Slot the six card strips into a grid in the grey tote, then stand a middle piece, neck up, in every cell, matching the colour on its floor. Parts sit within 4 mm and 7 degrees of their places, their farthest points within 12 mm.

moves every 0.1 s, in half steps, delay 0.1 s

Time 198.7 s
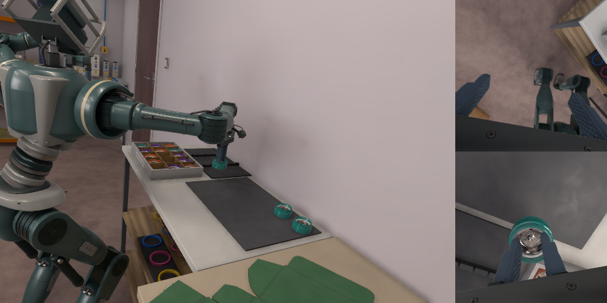C517 R500598539500600500458500409027e494546465 L332549596500600500589500455110e264518572

R399500557
R399500557e498492567 Le500502500
R401500556
R401498556
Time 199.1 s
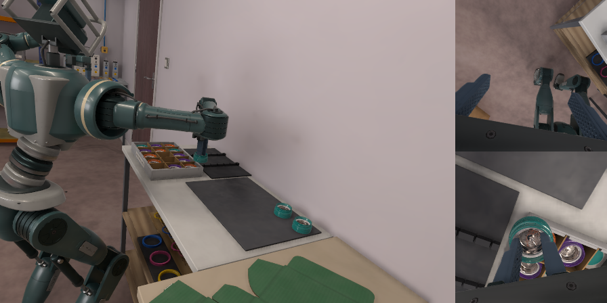C517 R479598550500600500457500409027e494545478 L332549596500600500590500455110e264518572

R399498557
R401500556
R401500553
R406500552e468490581
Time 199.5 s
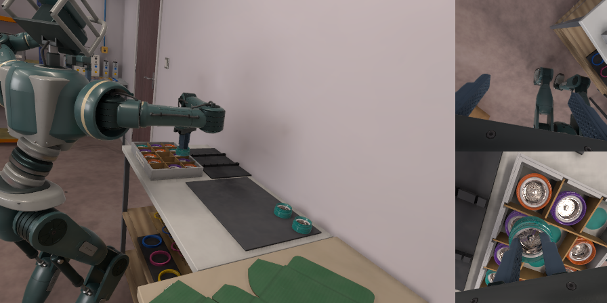C517 R458598562500600500458500409027e489545496 L332549596500600500590500455110e264518572

R420504545e468492571
R440510534
R463518521
R479520512
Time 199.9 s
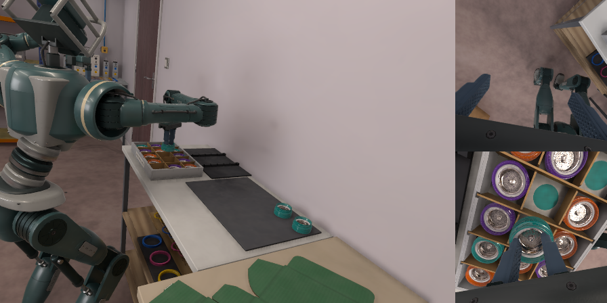C517 R442599570500600500457500409028e484545508 L332549596500600500590500455110e264519572

R493514504
R498506501
hold
hold
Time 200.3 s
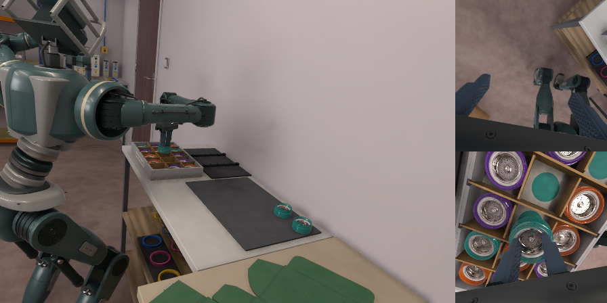C517 R441602571500600500458500409029e483546509 L332549596500600500589500455110e264519572

R503512500
R506522501
R504530499
R502530499
R500538500
